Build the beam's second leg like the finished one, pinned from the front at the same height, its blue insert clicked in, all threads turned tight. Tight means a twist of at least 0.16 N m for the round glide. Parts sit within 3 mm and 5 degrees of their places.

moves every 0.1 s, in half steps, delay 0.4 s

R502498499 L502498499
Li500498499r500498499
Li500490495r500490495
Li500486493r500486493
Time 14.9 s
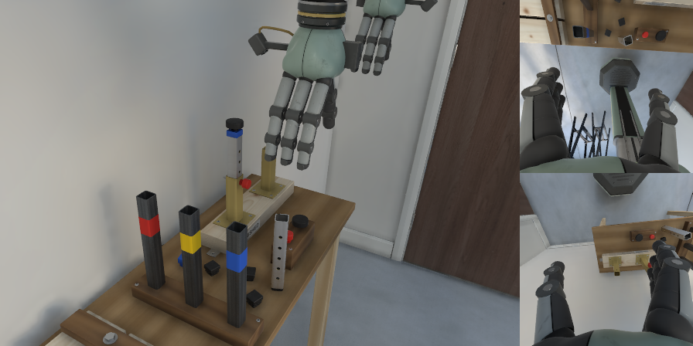C528 R566545471500600500451500413126t500425645i523574647m500574647r477574647e637456498 L524553386500600500549500587126t500576645i523426647m500426647r477426647e536463313

Li500480489r500480489
Li500484491r500484491
Li500487491r500487491
Li500491492r500491492
hold
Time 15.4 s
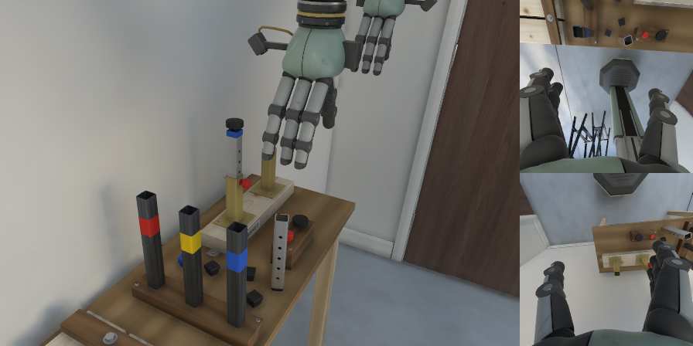C528 R566545471500600500451500413126t500425645i523574647m500574647r477574647e636456497 L524553386500600500549500587126t500576645i523416642m500426647r477416642e536463313

hold
Ri500503499r500503499
Ri500511495r500511495 Li500499500r500499500
Ri500517491r500517491
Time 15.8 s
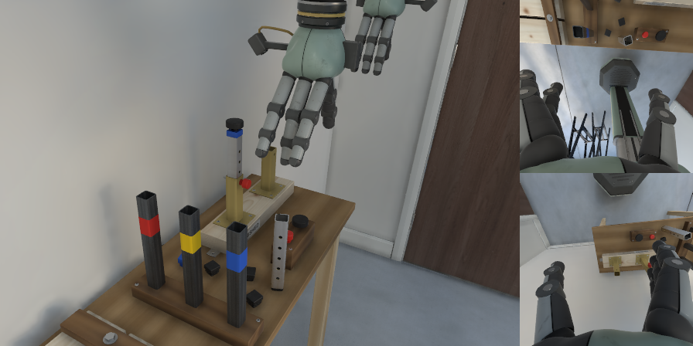C528 R566545471500600500451500413126t500425645i523574647m500574647r477574647e636456497 L524553386500600500549500587126t500576645i523401632m500426647r477401632e536463313

Ri500520489r500520489
hold
Ri500513490r500513490
Ri500507494r500507494
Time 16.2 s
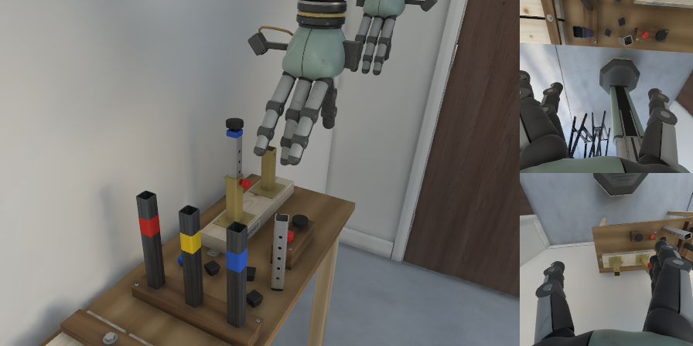C528 R566545471500600500451500413126t500425645i523579645m500574647r477579645e636456497 L524553386500600500549500587126t500576645i523397629m500426647r477397629e536463313

Ri500504497r500504497
hold
Ri500504496r500504496 B502503495
Ri500503497r500503497 B506511483
B512521466
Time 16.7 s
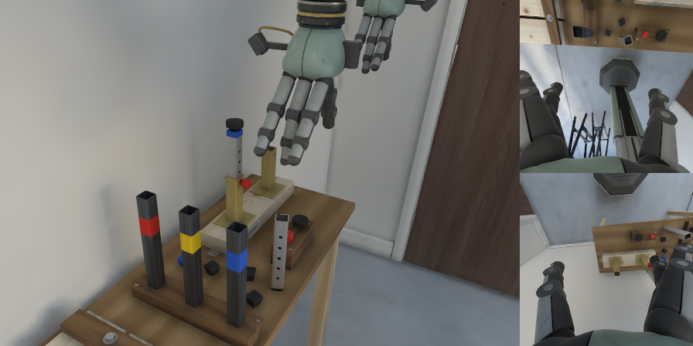C528 R566545471500600500451500413126t500424645i523598634m500574647r477598634e636456497 L524553386500600500549500587126t500576645i523398629m500426647r477398629e536463313

B517530451
B522536439
R496500495 L496502495 B525540433
B526541431
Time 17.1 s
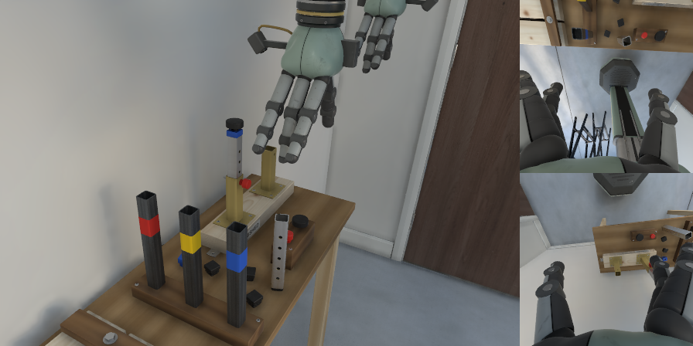C528 R567544472500600499449499414126t500424645i523601630m500574647r477601630e637456497 L523553388500600500551500586126t500576645i523398629m500426647r477398629e533463315

B524539435
B520534443
B516526455
B510517470
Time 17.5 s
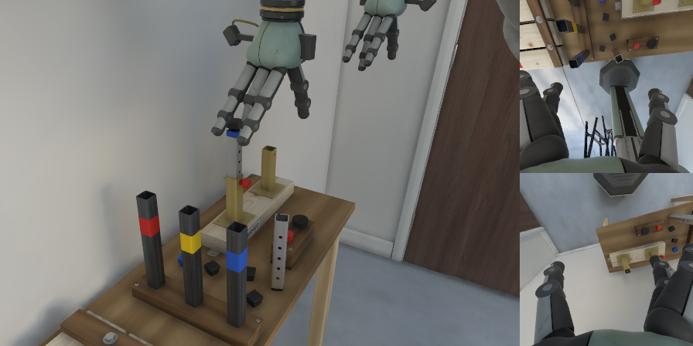C528 R568545475500600500435500424126t500424645i523602629m500574647r477602629e642456488 L511554400500600500564500576126t500576645i523398629m500426647r477398629e509463327

R508498500 B504507487
hold
hold
hold
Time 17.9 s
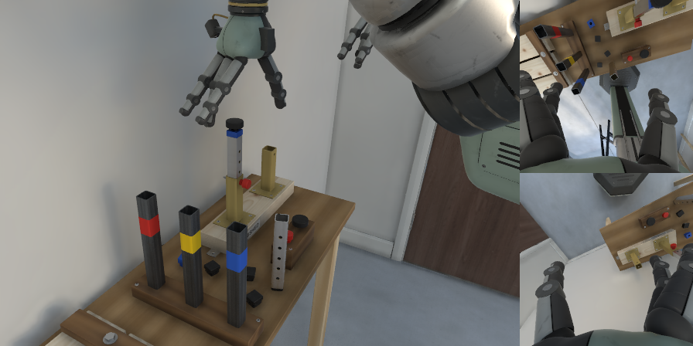C528 R570545479500600500423500436126t500424645i523602629m500574647r477602629e646456479 L500554415501600500577499564126t500576645i523398629m500426647r477398629e486463343

hold
hold
R489514489499492502500t500503500m500497500 L507512496499492498500t500497500m500503500
R483530478497482505500t500507500m500494500 L521526492499482496500t500494500m500507500
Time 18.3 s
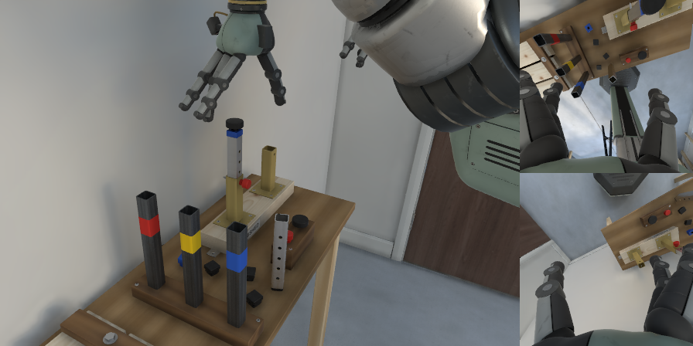C528 R572545480499600500422499438126t500424645i523602629m500574647r477602629e647456478 L501553417500600500578500562126t500576645i523398629m500426647r477398629e484463345

R474548468496474509500t500510500m500491500 L530540490498472494500t500491500m500510500
R466556462495468512500t500511500m500490500 L536548488498466494500t500489500m500510500
R463564456495466512500t500510500m500489500 L538554487498464492500t500490500m500510500
R461564457496464514500t500508500m500489500e466528520 L536556486498462492500t500492500m500511500
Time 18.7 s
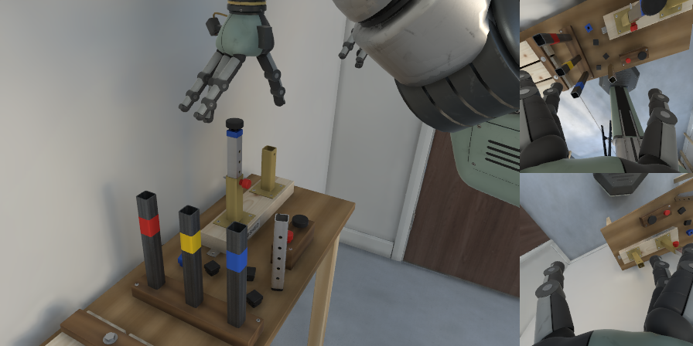C528 R570546479499600499423499436126t500425645i523602629m500573647r477602629e646457478 L501554417501600500577499564126t500575645i523398629m500427647r477398629e484463346

R461564455497464513500t500506499m500489499 L535556484498462492500t500494500m500511500
R463562456498464515500t500505499m500489499 L535554484495462491500t500494500m500511500
R463564456498464515500t500506500m500489500 L533554483495464491500t500494499m500511500e485530514
R463564458498466515500t500507500m500489500 L524556483496466493500t500493499m500511500
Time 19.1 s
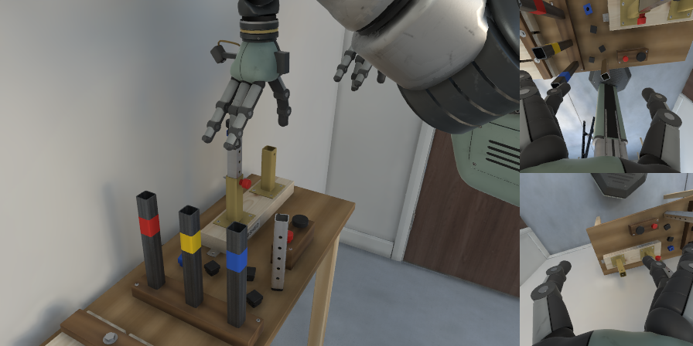C528 R563558471493600495439492421107t500437646i523602629m500561647r477602629e641462483 L508565415506600499560497580107t500564646i523398629m500439647r477398629e480469348

R463562458498466515500t500508500m500489500 L516556481496466493500t500492499m500511500
R461562457500466516500t500509500m500488500e453540511 L509558479494466493500t500491500m500512500e472564495
R461562457500466516500t500509500m500488500e450538508 L500554479495476495500t500491500m500512500
R463562458502468516500t500509499m500494500 L498544484498488499500t500491500m500511500
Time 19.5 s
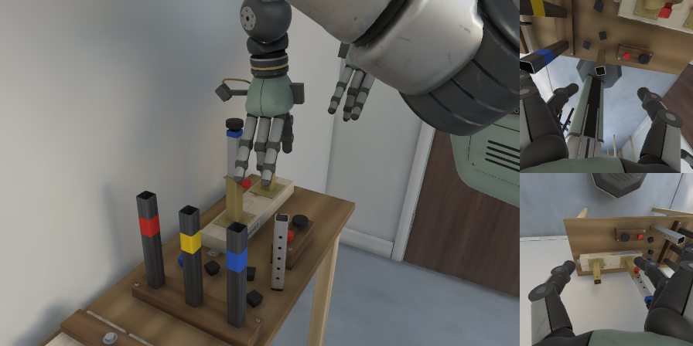C528 R554572462485598490464485408087t500443645i523602629m500548646r477602629e632469487 L515577412512599499535497594088t500557646i523398629m500452647r477398629e476476350

R463564458503468518500t500509500m500495500 L499526490500496500500t500491500m500505500
R463564458503466518500t500509500m500496500 Lt500491500m500504500
R463564458503466518500t500509500 Lt500491500
R463562458503468520500t500511500m500498500e454552498 Lt500489500
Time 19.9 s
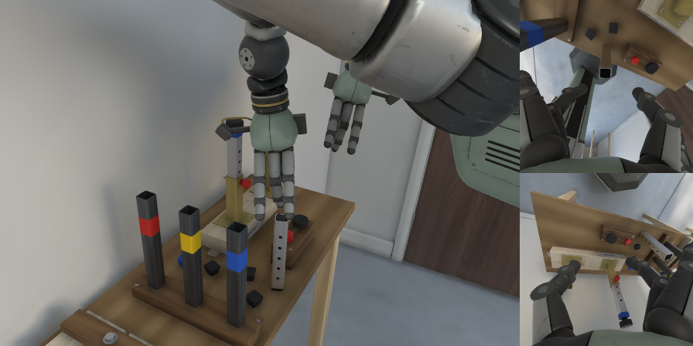C528 R545586453477596485490483402066t500451645i523602629m500535647r477602629e622477489 L517590408517598498512500599066t500548645i523398629m500465647r477398629e471487350

R463562458503468520500t500509499i500498502m500486497r500498502e455558496 Lt500496499m500507498
R463564458505468519500t500501500i500501500m500499500r500501500e466580503 Lt500484496i500502502m500525491r500502502
R463564458505468519500t500501500m500502500e469584502 Lt500499500i500500499m500499500r500500499
R466562462505470519500t500502500e470572496 Lt500499500m500496501
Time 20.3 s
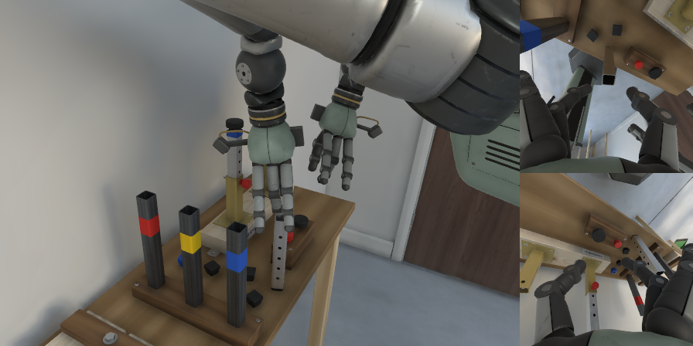C528 R536600443470593481517485403051t500461645i523602629m500530647r477602629e611488490 L516593407518598498510500599051t500539645i523398629m500471647r477398629e470489350

R473550470507476517500e478564496 Lt500501501m500486504
R483536478505484511500e492560500 Lt500500501i500496496r500496496
R493518490502492506500 Li500496496r500496496
Li500496496r500496496
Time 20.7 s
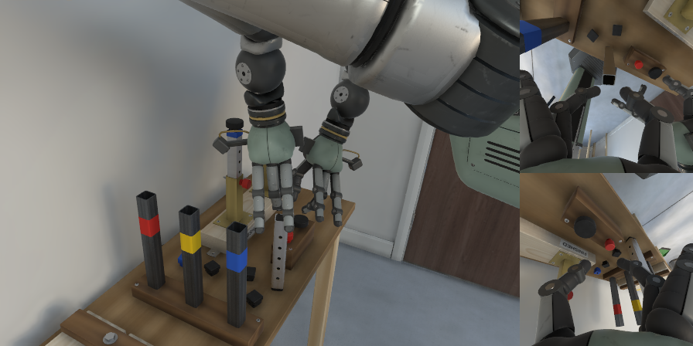C528 R528615434462589476542493409041t500467645i523603629m500525646r477603629e602503490 L516593407517598498510500599025t500528643i523399630m500486643r477399630e470489350

R502496501501500502500
hold
R502498499
Li500496496r500496496
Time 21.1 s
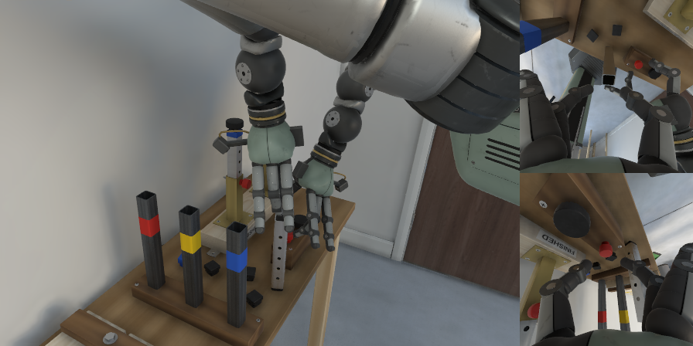C528 R523623429459587473553500415042t500469645i523602630m500529646r477602630e599515489 L516593407518598498511500599040t500530645i523401632m500472646r477401632e470489350

hold
R506498498 L504498501
L506496500
Li500496496r500496496
hold
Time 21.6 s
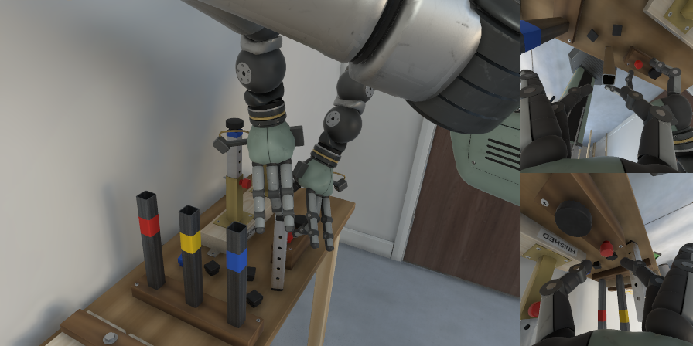C528 R523623429458587474553500415042t500469645i523602630m500529646r477602630e599514489 L516593407518598498511500599040t500530645i523402633m500472646r477402633e470489350

hold
R504508501498500501500 L506516500
R506520500498502501500 L507534504i500496496r500494494
R506524500 L507542504i500494494
R502520499 L504540501r500496496e494538514
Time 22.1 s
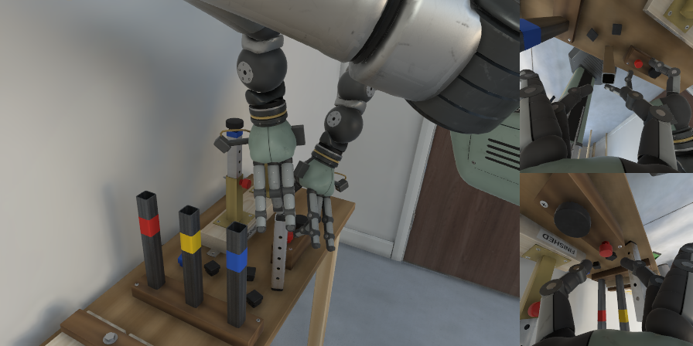C528 R523623429458587474553500415042t500469645i523602630m500529646r477602630e599514489 L517593407517598498510500599040t500530645i523402633m500472646r477402633e470489350

R502512499 L504536499r500496496e489546505
L501530498i500496496
R502498499501500502500 L501516498r500496496
hold
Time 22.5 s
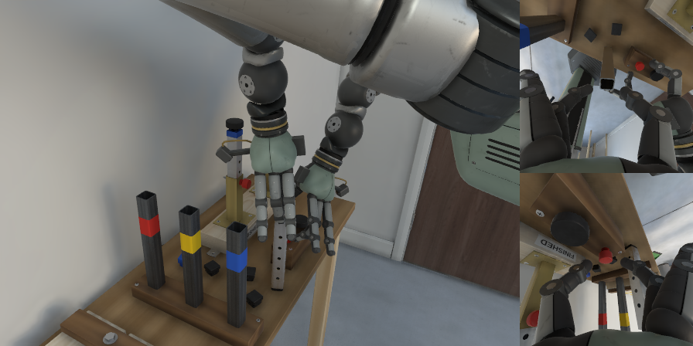C528 R524626430458587473553499415042t500469645i523602630m500529646r477602630e600517489 L517599408518598498511500599040t500530645i523402633m500472647r477401633e470492354

hold
Rt500502500i500501499m500499500r500501499 Lt500498500m500502500
Rt500505500m500496500 Lt500495500i500496496m500505500
Lt500495500
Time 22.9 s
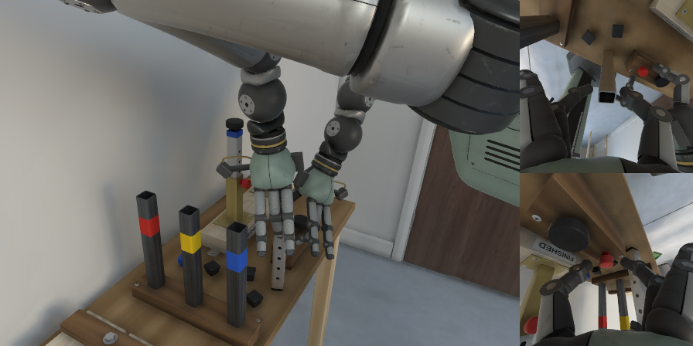C528 R524628429457586473553500415042t500469645i523602630m500529646r477602630e600519489 L517605407518598498510500599040t500530645i523401633m500472647r477402633e468499355

Rt500505500m500496500 Lt500495500m500505500
Rt500505500m500496500 Lt500495500m500505500
Rt500505500m500496500 Lt500495500m500505500
Rt500505500m500496500 Lt500495500m500505500
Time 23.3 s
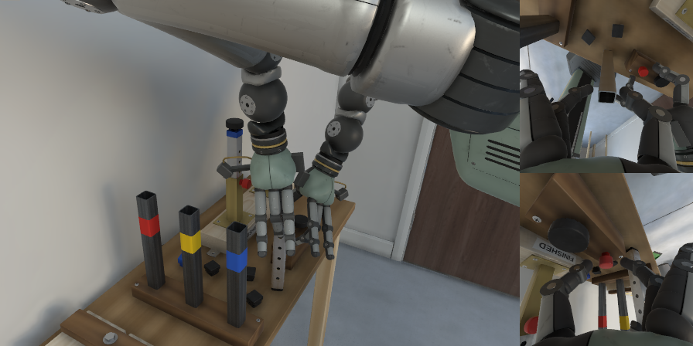C528 R524628429457586473553500415038t500471645i523601631m500527646r477601631e600519489 L517605407518598498510500599035t500528645i523402633m500474646r477402633e468499355

Rt500505500m500496500 Lt500495500m500505500
Rt500505500m500496500 Lt500499500m500501500
Rt500505500m500496500 Lt500486495i500497497m500521491r500497497
Rt500505500m500496500 Lt500473486i500500499m500540476r500500499
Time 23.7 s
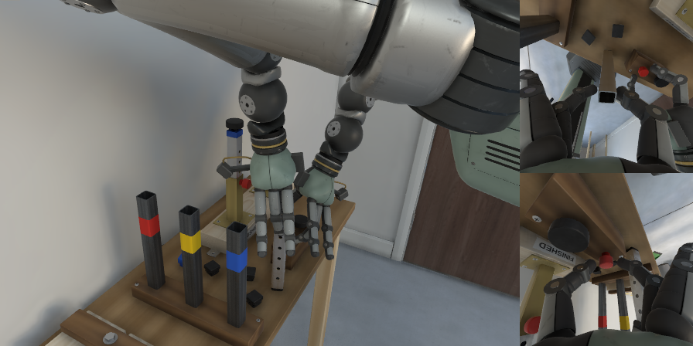C528 R524628429457586473553500415029t500476645i523601631m500523646r477601631e600519489 L517605407518598498510500599026t500523645i523402633m500479646r477402633e468499355

Rt500502500m500496500 Lt500463478i500503502m500550462r500503502
Rt500506498m500491497 Li500504503m500549463r500504503
Rt500520490i500499501m500470485r500499501 Li500504503r500504503
Rt500532481i500496503m500455469r500496503 Li500502501m500550463r500502501
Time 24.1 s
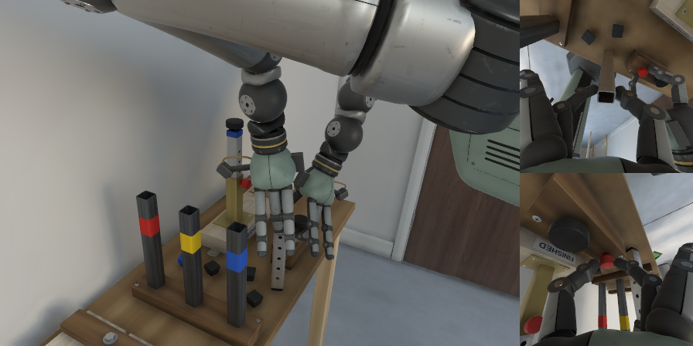C528 R524628429457586473553500415020t500481645i523601631m500519646r477601631e600519489 L517605407518598498510500599021t500521645i523402633m500482647r477402633e468499355

Rt500535478i500493506m500452464r500493506 Li500501501r500501501
Rt500535478i500493506m500452464r500493506
Ri500494505r500494505
Rt500534479i500494504r500494504
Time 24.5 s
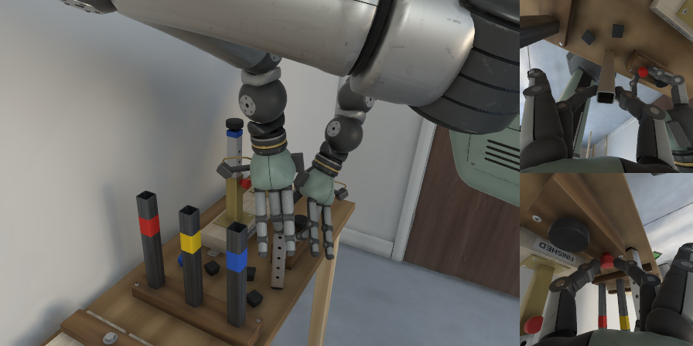C528 R524628429457586473553500415016t500483645i523601631m500517646r477601631e600519489 L517605407518598498510500599018t500518644i523410639m500483646r477410639e468499355

Ri500496503r500496503
hold
R504494499i500497502r500497502
R504478499i500499501r500499501
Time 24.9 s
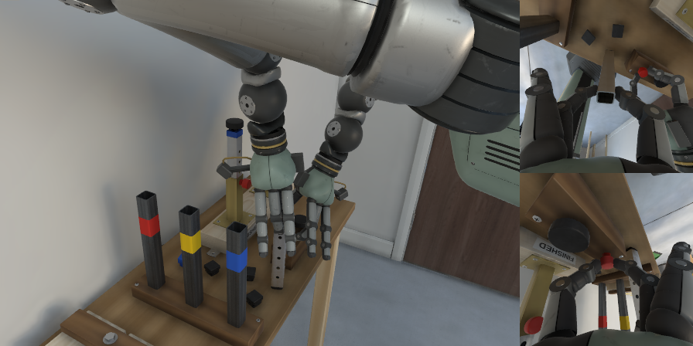C528 R524628429457586473553500415014t500485644i523594637m500516645r477594637e600519489 L517605407518598498510500599018t500518644i523412641m500483646r477412641e468499355

R504458499
R504446499e505460503
R502444501e507458502
R503456503503498503500e512468505
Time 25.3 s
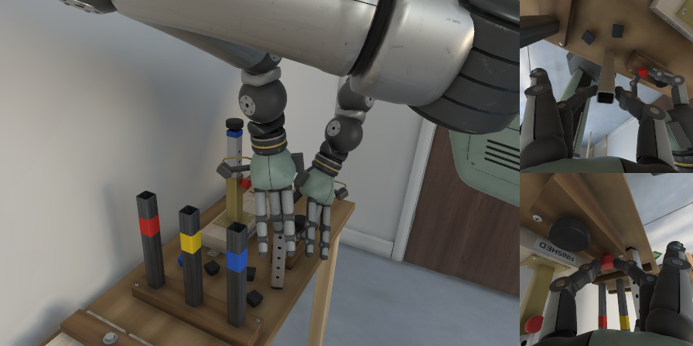C528 R524628430457586473553500415014t500485644i523589640m500516645r477589640e600519489 L517605408518598498510500599018t500518644i523412641m500483646r477412641e468499355

R506472507506494507500e514480506
R506480515510488512500e519484509
R508486521513482517500e521488509 L502494501
R509486526518478520500e528492513 L503476503500496500500
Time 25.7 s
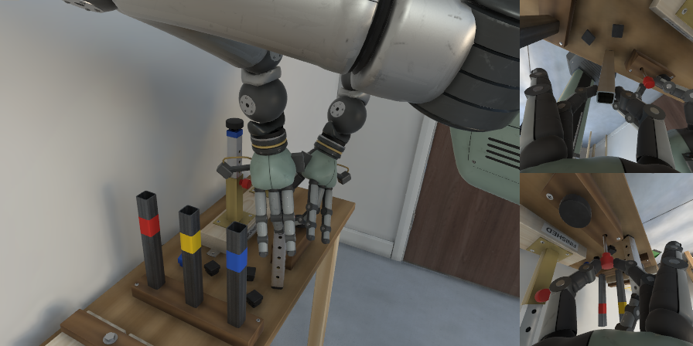C528 R524617430457586474553501415014t500485644i523588641m500516645r477588641e601511490 L518606407518598498510500599018t500518644i523412641m500483646r477412641e468499355

R512484528520478521500e541506520 L501456510500492500500
R512486528520478521500e550516523 L496438532501482502500
R514490527522478521500e547516520 L494426554499472504500
R510488530522480521500e547516518 L491420565499466504500
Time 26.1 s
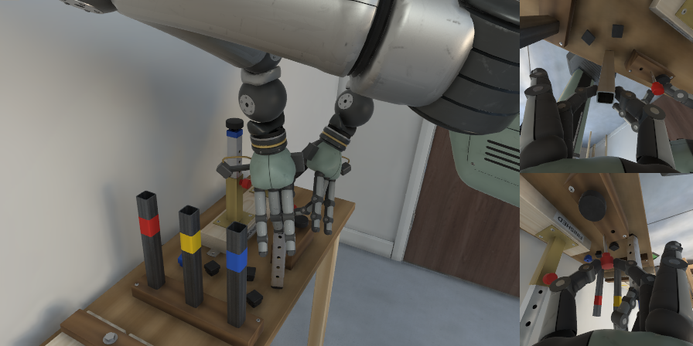C528 R525613433451584476561513422014t500485644i523588641m500516645r477588641e605507492 L517605408518598498510500599018t500518644i523412641m500483646r477412641e468499355

R510486530524480520500e548518518 L491418571501462502500
R510488528524480520500e548522516 L493420572501462502500
R509488526524482520500e547524514 L494422574501462502500
R509490525522484519500e545526512 L495428578501462502500
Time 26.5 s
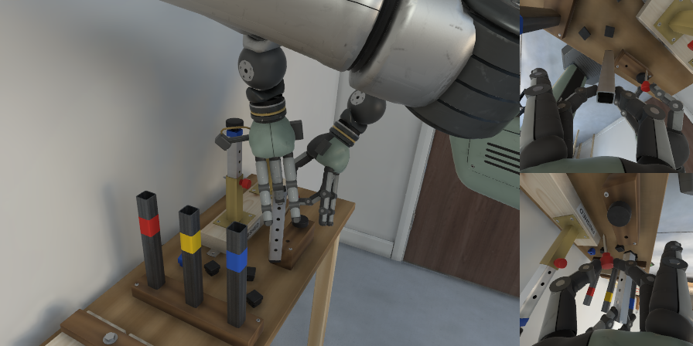C528 R526610440442579480569535436014t500485644i523588641m500516645r477588641e614509496 L516591416516599501494500600018t500518644i523412641m500483646r477412641e470493355

R508492523521486515500e540524510 L496434584501462502500
R508494521520486513500e540526508 L498444590501464502500
R508496523521486515500e545532504 L497454594502464499500
R511500526525486516500e545530504 L499462600502462499500
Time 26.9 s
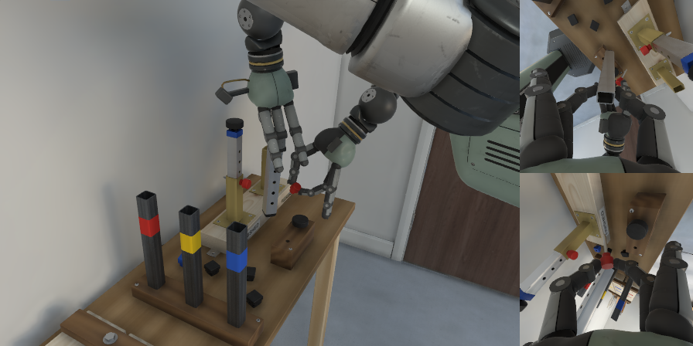C528 R528608446433573486570555454014t500485644i523588641m500516645r477588641e625513499 L514575432514599505466500594018t500518644i523412641m500483646r477412641e474484361

R512502530528484517500e546536500 L499472602502462501500
R512502530530484517500e550536501 L499480602502462501500
R510500530530486517500e543530498 L497484602502464499500
R510500528531486516500e539526498 L497488602504464499500
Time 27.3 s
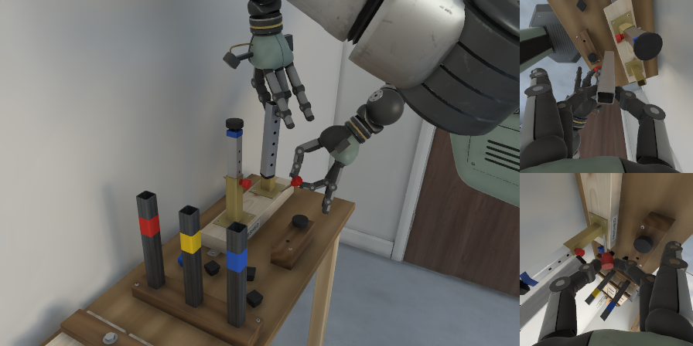C528 R529607452427568489567568471014t500485644i523588641m500516645r477588641e634519501 L513564452513599509442500581018t500518644i523412641m500483646r477412641e481479373

R510504528531486516500e544538494 L497494594504466499500
R510502528531486516500e540532493 L497498571504474501500
R510500528533486516500e529522494 L499500548504482501500
R507500527533488514500e525522493 L500498521502490499500
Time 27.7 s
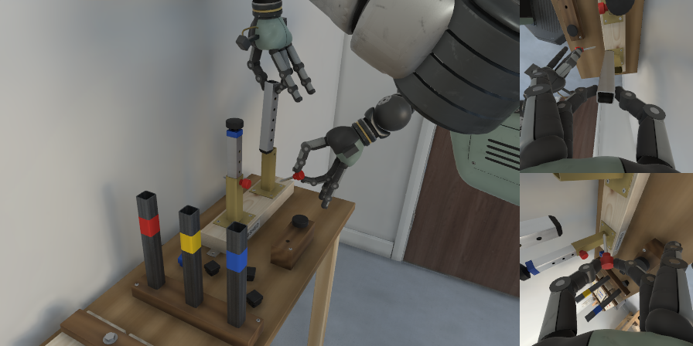C528 R532607459421560495561579494014t500485644i523588641m500516645r477588641e644525501 L513560475511599512422501562018t500518644i523412641m500483646r477412641e491478390

R507502527533490514500e531528491 L498498501
R507500527533490514500e528528490 L496496495502500501500
R507502527533490514500e519522493 Lt500466481m500550462
R507502527532492512500
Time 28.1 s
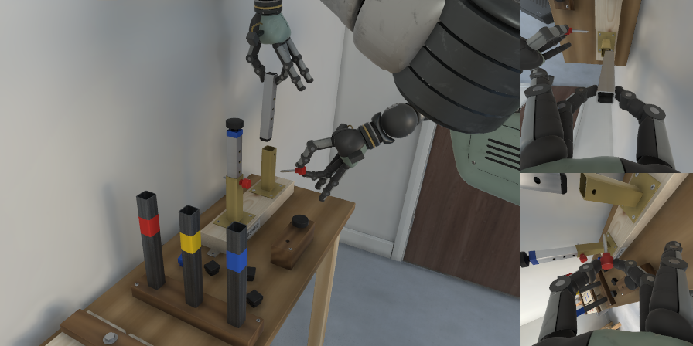C528 R534608466414552500551584520014t500485644i523588641m500516645r477588641e653531500 L513560490509598515412500547018t500518644i523412641m500483646r477412641e501481402

R507502527530494510500
R505500519523496508500
R501500512519496507500 L501498496
R499500511516498506500
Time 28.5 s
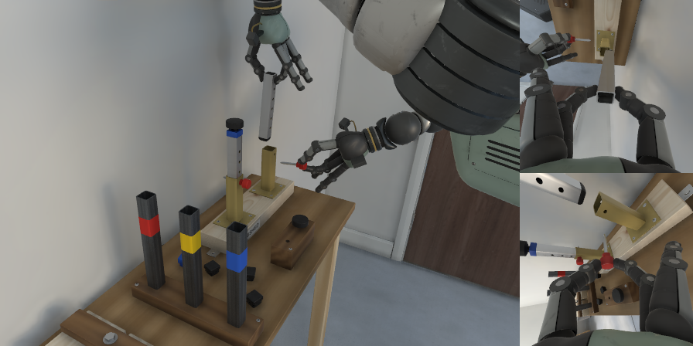C528 R535609473410543505540580544014t500485644i523588641m500516645r477588641e659536498 L512560490508598516412500547018t500518644i523412641m500483646r477412641e502482403

R500500506513498503500
R501500502
R500498500502500501500
Rm500452463
